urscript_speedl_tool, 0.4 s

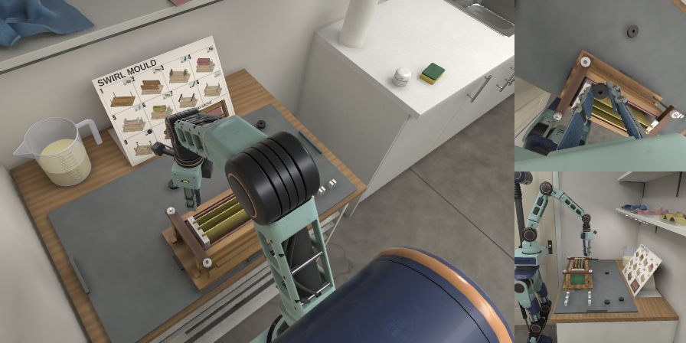R -102 860 511, -1 100 1, 13 0 99, 30. Base. Camera 1052, 6 82 57, 100 -8 0

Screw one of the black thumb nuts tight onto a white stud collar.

speedl(in_tool([-0.079, -0.204, -0.052, 0.00, -0.01, -1.39]), a=5)
rq_move(255)
set_base([0.000, 0.000, 0.000])
